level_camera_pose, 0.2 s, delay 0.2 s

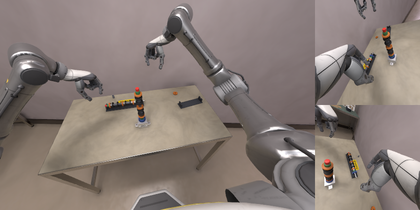R -18 276 562, -5 100 -8, -84 0 55, 38, tips 12 14 134, 16 88 135, 7 47 80, -11 43 71. L -295 348 402, 7 100 -5, -55 0 -84, 24, tips 14 -23 134, 17 -79 135, 7 -47 80, -11 -43 71. Base. Camera 1403, 0 72 70, 100 0 0
R495569390495600492416500555038t500500500i500500500m500500500r500500500 L426587351507600495445500416024t500500500i500500500m500500500r500500500 B500500500

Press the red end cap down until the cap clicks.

R496569391495600492416500555038 Lt501500500m500501500r500500499
